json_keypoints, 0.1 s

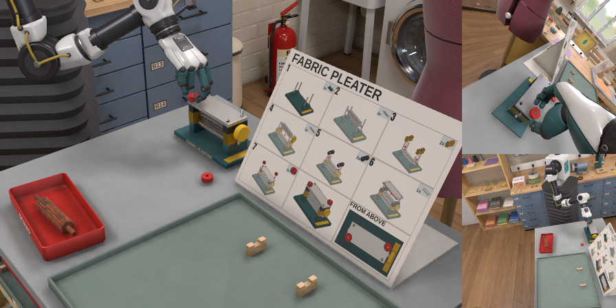R 429 -335 116, -1 0 -100, 70 -71 0, 32, tips 15 23 124, 24 70 125, 6 71 125, -10 41 60, -22 40 55. Base. Camera 434 -1702 786, 5 85 -52, 100 -6 0
{"arm": {"points": [429.4, -334.4, 235.9, 410.4, -316.1, 116.0, 446.9, -353.3, 115.9], "thumb": [14.8, 23.3, 124.1], "index": [23.9, 70.2, 125.3], "middle": [6.4, 70.6, 125.4], "ring": [-10.4, 41.2, 60.4], "little": [-22.0, 40.2, 54.5]}, "base": [0.0, 0.0, 0.000]}

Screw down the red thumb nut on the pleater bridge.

{"arm": {"points": [427.3, -334.8, 236.5, 402.8, -326.4, 116.4, 452.7, -343.7, 116.6], "thumb": [15.1, 22.9, 124.1], "index": [23.9, 70.5, 125.3], "middle": [6.4, 70.8, 125.3], "ring": [-10.5, 40.4, 63.6], "little": [-22.0, 40.2, 57.5]}}
